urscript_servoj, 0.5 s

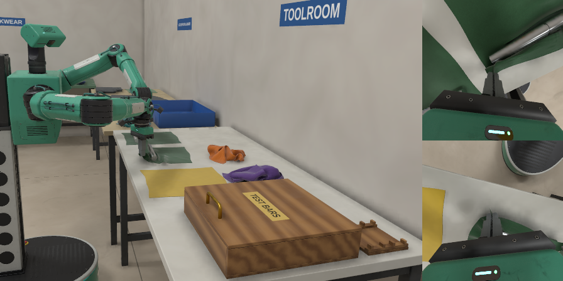R joints 101 63 -103 124 92 -84 37, 473 -287 889, 0 1 -100, -40 92 0, 2. L joints 118 2 -119 96 -62 62 36, 510 -82 906, 0 0 -100, -70 -72 0, 2. Torso joints 543. Base. Camera 200 -1978 1378, 32 92 -24, 95 -32 4
servoj([1.7553, 1.0927, -1.8004, 2.1575, 1.6003, -1.4618, 0.6442]) # right
rq_move(250) # right
servoj([2.0520, 0.0278, -2.0796, 1.6729, -1.0878, 1.0827, 0.6287]) # left
rq_move(251) # left
set_torso([0.543])
set_base([0.000, 0.000, 0.0000])

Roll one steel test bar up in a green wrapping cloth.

servoj([1.7734, 1.0757, -1.7775, 2.0874, 1.6358, -1.4926, 0.5902]) # right
rq_move(255) # right
rq_move(255) # left
set_base([0.000, 0.000, -0.0001])
